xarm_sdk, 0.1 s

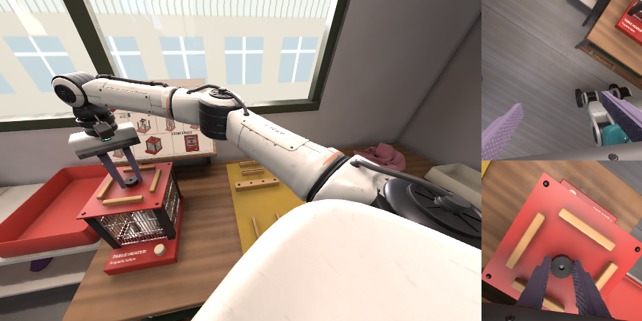R 608 -133 247, -1 0 -100, 26 97 0, 35. L 379 330 474, 0 0 -100, 0 -100 0, 128. Base. Head -51 37. Camera 125 -68 589, 50 -62 -60, -78 -63 0
right.set_servo_cartesian([607.8, -132.5, 247.1, 179.9, -0.5, 165.0])
right.set_gripper_position(230)
left.set_servo_cartesian([379.2, 329.9, 473.7, 180.0, 0.0, 0.0])
left.set_gripper_position(850)
base.move(0.0, 0.0, 0.0)
head.move(-51.0, 36.9)

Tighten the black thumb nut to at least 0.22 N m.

right.set_servo_cartesian([607.7, -132.4, 247.2, 179.9, -0.2, 139.0])
right.set_gripper_position(0)
left.set_servo_cartesian([379.3, 329.9, 473.8, 180.0, 0.0, 0.0])
head.move(-50.9, 36.9)
